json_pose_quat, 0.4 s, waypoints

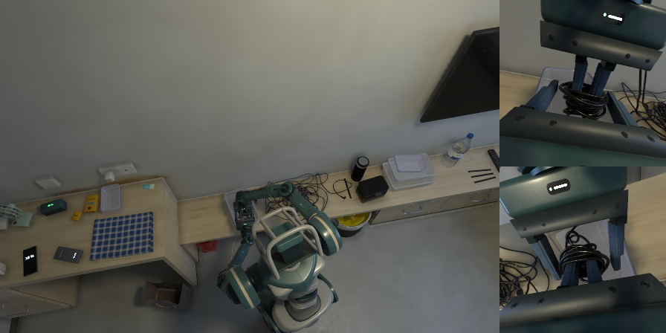R 515 -31 97, -1 -1 -100, 41 91 -1, 14. L 524 -33 103, 90 -41 -10, -42 -91 0, 88. Base. Camera -240 236 1998, 46 -21 -86, -52 -85 -7
{"right": {"position": [0.515, -0.031, 0.097], "rotation": [0.002, -0.208, -0.978, 0.004], "gripper": 0.014}, "left": {"position": [0.524, -0.033, 0.103], "rotation": [0.141, 0.726, -0.159, 0.654], "gripper": 0.088}, "base": [0.000, 0.000, 0.000]}

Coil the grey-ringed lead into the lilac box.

{"right": {"position": [0.514, -0.031, 0.097], "rotation": [0.002, -0.207, -0.978, -0.001], "gripper": 0.008}, "left": {"rotation": [0.138, 0.726, -0.163, 0.654], "gripper": 0.044}}
